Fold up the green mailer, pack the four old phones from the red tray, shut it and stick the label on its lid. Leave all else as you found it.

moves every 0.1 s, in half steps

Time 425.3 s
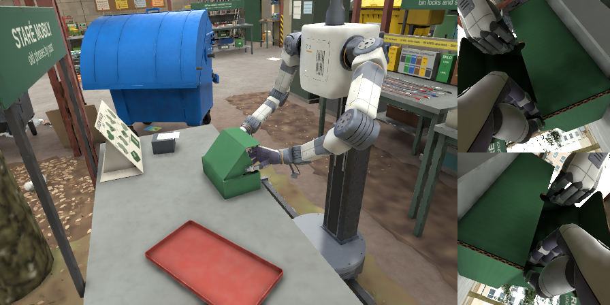C527 R486649557410518461538492408000t515538623i522550625m504550623r488549620l473558609e561625666 L508651512415519451551508414000t515464625i519451625m504450624r488449620l473448608e587590455

Lt500506499i500490500m500492500r500492500l499493500
Lt500510499i500484499m500487501r500488501l501491501
Lt500509499i501485499r500490501l499489501
L500500500t500506499i501490500m500493501r500493501l499491501
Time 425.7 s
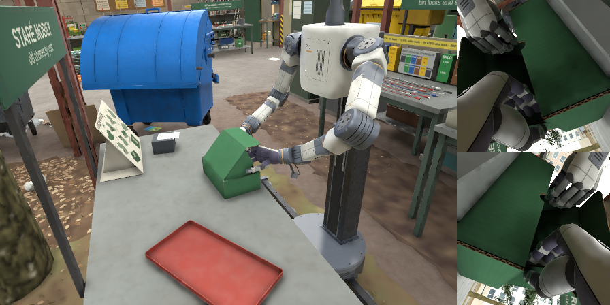C527 R486650557410518461538492408000t515538623i521550625m503550624r488549620l473558609e561625666 L508651512415519451551508414023t515475624i521438625m504437624r488437621l473438609e587590455

Lt500499500i500496501m500497501l500494500
Lt500496501
L515498507i500501500r500499500
L549490525t500497500
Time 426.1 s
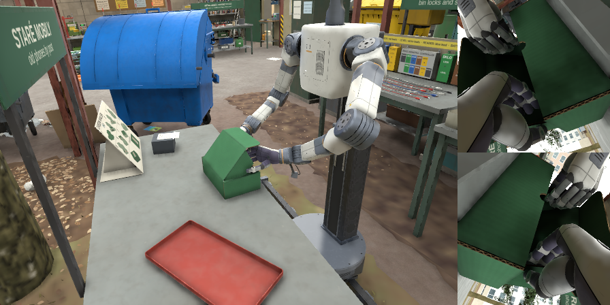C527 R486650557410518461538492408000t515538623i521550625m503550624r488549620l473558609e561625666 L509650513415519451551508414025t515474625i521434626m504435625r488434621l473432609e588590455

Rt503526488i498479488m501496498r501497499 L574478538506498500500t500509500i500490500m500489500r500489500l500489500e524514498
L572468531518492502500t500510499e529512495
L559462513528488505500t500508500e532510494
L542462501532486505500
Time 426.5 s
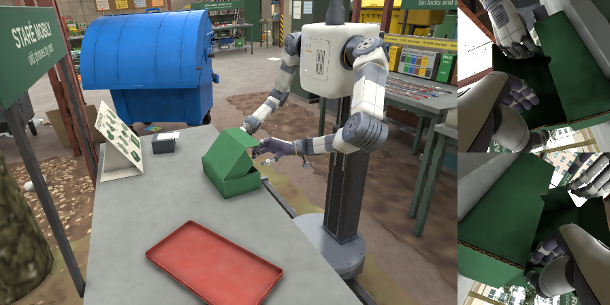C527 R486650557410518461538492408000t515538623i520550624m504550624r488549620l473558609e561625666 L522645518416523450554515417042t515482624i521425626m504425625r488425621l473423609e594593454

L533462496532484505500
L529464495532484505500
L529464495533486507500l499500500
L529464495534486505500
